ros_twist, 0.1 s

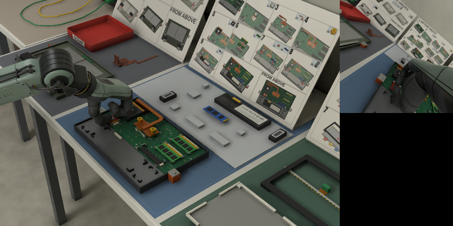R 480 40 12, 7 2 -100, 91 41 7, 0, tips 22 43 125, 25 69 128, 8 53 80, -13 49 72. Base. Camera 351 -1024 790, 21 79 -58, 96 -27 -3

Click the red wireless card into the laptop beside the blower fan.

twist: {linear: {x: -0.006, y: -0.002, z: 0.016}, angular: {x: 0.00, y: 0.00, z: 0.00}}
gripper: {position: 0.001}
thumb: {thumb_x: 0.001, thumb_y: -0.010, thumb_z: 0.000}
index: {index_x: -0.009, index_y: 0.010, index_z: 0.010}
middle: {middle_x: 0.000, middle_y: -0.010, middle_z: 0.007}
ring: {ring_x: 0.000, ring_y: 0.000, ring_z: 0.000}
cmd_vel: {linear: {x: 0.000, y: 0.000}, angular: {z: 0.00}}
